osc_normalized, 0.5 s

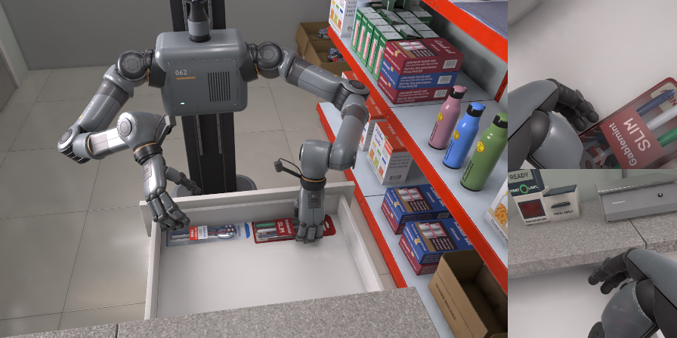R 633 -58 205, 24 67 -70, 94 -33 0, 85, tips 17 -4 124, 28 97 125, 6 97 124, -17 97 121. L 579 227 32, -33 -8 -94, -94 0 33, 55, tips 17 -15 124, 27 -86 125, 6 -87 125, -16 -87 121. Camera 1273 9 863, -75 10 -66, 13 99 0

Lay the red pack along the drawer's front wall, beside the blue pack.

[0.000, 0.001, 0.000, 0.000, 0.000, 0.000, -0.77, 0.000, 0.000, 0.000, 0.000, 0.000, 0.000, 0.000, 0.000, 0.000, 0.000, 0.000, 0.000, 0.034, 0.003, 0.139, -0.047, -0.038, 0.042, -0.21, -0.001, 0.055, 0.000, -0.001, -0.017, 0.000, 0.000, -0.004, 0.001, 0.002, 0.013, 0.000]
